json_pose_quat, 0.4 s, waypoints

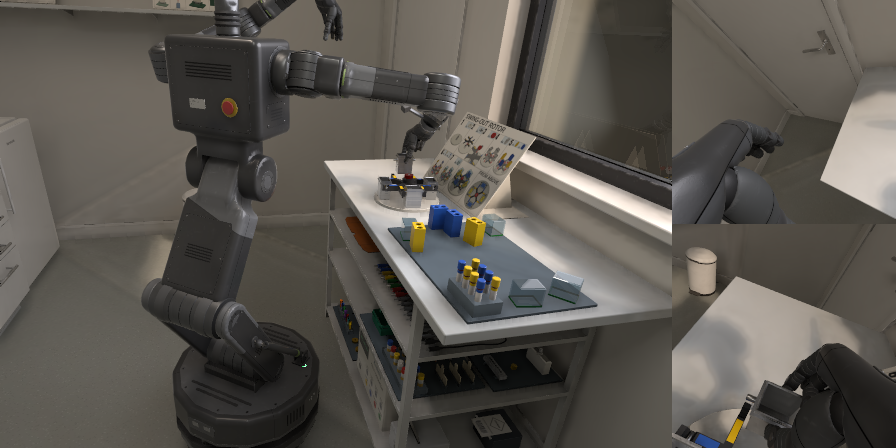R 455 -382 962, -13 25 -96, 88 47 0, 18, tips 14 24 124, 15 68 125, 6 45 63, -11 43 56, -22 42 51. L 500 -70 1338, 0 0 -100, -100 0 0, 96, tips 15 12 123, 21 -106 124, 4 -106 125, -13 -107 122, -28 -104 102. Base. Camera -1015 -754 1367, 84 36 -41, 41 -91 4
{"right": {"position": [0.455, -0.382, 0.962], "rotation": [0.121, -0.509, -0.849, -0.073], "gripper": 0.018, "thumb": [0.014, 0.024, 0.124], "index": [0.015, 0.068, 0.125], "middle": [0.006, 0.045, 0.063], "ring": [-0.011, 0.043, 0.056], "little": [-0.022, 0.042, 0.051]}, "left": {"position": [0.500, -0.070, 1.338], "rotation": [0.000, 0.707, -0.707, 0.001], "gripper": 0.096, "thumb": [0.015, 0.012, 0.123], "index": [0.021, -0.106, 0.124], "middle": [0.004, -0.106, 0.125], "ring": [-0.013, -0.107, 0.122], "little": [-0.028, -0.104, 0.102]}, "base": [0.000, 0.000, 0.000]}

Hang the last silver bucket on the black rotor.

{"right": {"position": [0.455, -0.383, 0.932], "rotation": [0.125, -0.514, -0.845, -0.082], "gripper": 0.003, "thumb": [0.015, 0.037, 0.121], "index": [0.017, 0.054, 0.121], "middle": [0.007, 0.044, 0.063], "ring": [-0.011, 0.044, 0.055]}}
